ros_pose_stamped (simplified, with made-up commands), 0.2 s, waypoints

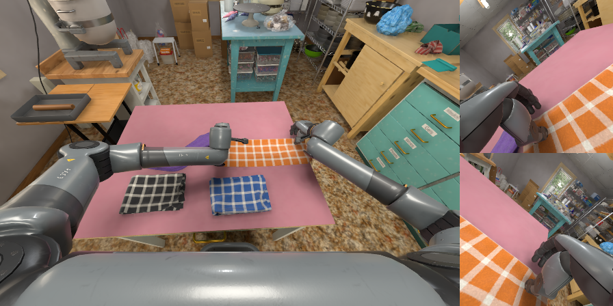R 616 -316 138, 17 -1 -99, 98 4 17, 36, tips 17 20 124, 26 73 125, 6 73 125, -15 73 121. L 602 22 138, 17 1 -99, -98 -4 -17, 37, tips 17 -20 124, 26 -73 125, 6 -73 125, -15 -73 121. Base. Head 0 54. Camera 122 0 696, 58 0 -81, 0 -100 0
right_pose: {position: {x: 0.6159, y: -0.3156, z: 0.1384}, orientation: {x: 0.689, y: 0.719, z: 0.054, w: 0.065}}
right_gripper: {position: 0.0362}
right_thumb: {thumb_x: 0.0173, thumb_y: 0.0202, thumb_z: 0.1239}
right_index: {index_x: 0.0259, index_y: 0.0729, index_z: 0.1247}
right_middle: {middle_x: 0.0056, middle_y: 0.0728, middle_z: 0.1247}
right_ring: {ring_x: -0.0149, ring_y: 0.0732, ring_z: 0.1212}
left_pose: {position: {x: 0.6021, y: 0.0217, z: 0.1382}, orientation: {x: -0.720, y: 0.688, z: -0.058, w: 0.064}}
left_gripper: {position: 0.0366}
left_thumb: {thumb_x: 0.0172, thumb_y: -0.0198, thumb_z: 0.1237}
left_index: {index_x: 0.0259, index_y: -0.0728, index_z: 0.1246}
left_middle: {middle_x: 0.0056, middle_y: -0.0729, middle_z: 0.1248}
left_ring: {ring_x: -0.0149, ring_y: -0.0731, ring_z: 0.1210}
base: {forward: 0.0000, left: 0.0000, turn_left: 0.000}
head: {pan: -0.001, tilt: 0.949}

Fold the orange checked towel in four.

right_pose: {position: {x: 0.6222, y: -0.3147, z: 0.1382}, orientation: {x: 0.689, y: 0.719, z: 0.056, w: 0.066}}
right_gripper: {position: 0.0347}
right_thumb: {thumb_x: 0.0179, thumb_y: 0.0217, thumb_z: 0.1233}
right_index: {index_x: 0.0257, index_y: 0.0730, index_z: 0.1247}
right_middle: {middle_x: 0.0056, middle_y: 0.0721, middle_z: 0.1247}
right_ring: {ring_x: -0.0148, ring_y: 0.0733, ring_z: 0.1212}
left_pose: {position: {x: 0.6081, y: 0.0217, z: 0.1374}, orientation: {x: -0.720, y: 0.688, z: -0.059, w: 0.064}}
left_gripper: {position: 0.0349}
left_thumb: {thumb_x: 0.0172, thumb_y: -0.0217, thumb_z: 0.1237}
left_index: {index_x: 0.0257, index_y: -0.0726, index_z: 0.1245}
left_middle: {middle_x: 0.0056, middle_y: -0.0727, middle_z: 0.1248}
left_ring: {ring_x: -0.0147, ring_y: -0.0728, ring_z: 0.1210}
base: {forward: -0.0001, left: 0.0000, turn_left: 0.000}
head: {pan: -0.001, tilt: 0.946}
